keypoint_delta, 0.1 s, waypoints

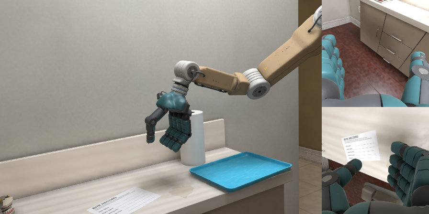R -20 280 1037, -42 90 -12, 74 41 53, 61, tips 0 -44 180, 43 43 184, 14 43 184, -14 43 184, -43 43 184. L 334 380 360, -87 32 37, 34 -16 93, 156, tips 0 97 180, 43 -93 183, 14 -93 183, -14 -93 183, -43 -93 183. Camera 463, -1 15 99, 100 8 0

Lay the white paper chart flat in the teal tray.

R471575466481464465477496456t500498500i500500500m500500500r500500500l500500500 L500501501500499499499499500
